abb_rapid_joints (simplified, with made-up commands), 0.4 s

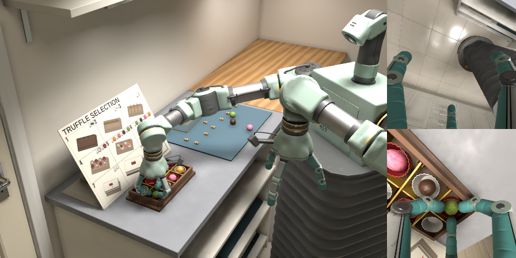R joints 74 27 -73 65 -144 113 125, 616 -224 885, -1 0 -100, 61 79 0, 26, tips 0 -21 133, 18 10 133, -18 10 133. L joints 114 43 -85 113 -111 128 -62, 409 193 1158, 0 0 -100, 0 -100 0, 142, tips 0 82 147, 71 -41 147, -71 -41 147. Torso joints 379. Base. Camera 946 860 1786, -34 -79 -50, -92 40 0
T_ROB_R: MoveAbsJ [74.3,27.3,-72.7,64.6,-143.9,113.4,124.8], v10, fine, tool0;
T_ROB_R: g_MoveTo 25.7;
T_ROB_R: Set_thumb [0.0,-21.0,132.5];
T_ROB_R: Set_index [18.1,10.5,132.6];
T_ROB_R: Set_middle [-17.9,10.3,132.8];
T_ROB_L: MoveAbsJ [114.2,42.9,-84.6,112.9,-110.8,128.4,-62.3], v10, fine, tool0;
T_ROB_L: g_MoveTo 142.1;
T_ROB_L: Set_thumb [0.0,82.0,146.6];
T_ROB_L: Set_index [71.1,-41.1,146.5];
T_ROB_L: Set_middle [-71.1,-41.0,146.5];
Set_torso [379.4];
Set_base [0.0,0.0,0.0];

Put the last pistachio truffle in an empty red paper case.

T_ROB_R: MoveAbsJ [75.2,41.4,-72.7,85.7,-141.8,118.8,125.9], v300, fine, tool0;
T_ROB_R: g_MoveTo 37.4;
T_ROB_R: Set_thumb [0.0,-27.0,132.6];
T_ROB_R: Set_index [23.0,13.6,133.0];
T_ROB_R: Set_middle [-22.9,13.3,132.8];
T_ROB_L: MoveAbsJ [114.2,42.9,-84.6,113.0,-110.8,128.4,-62.2], v10, fine, tool0;
Set_base [0.1,0.1,0.0];
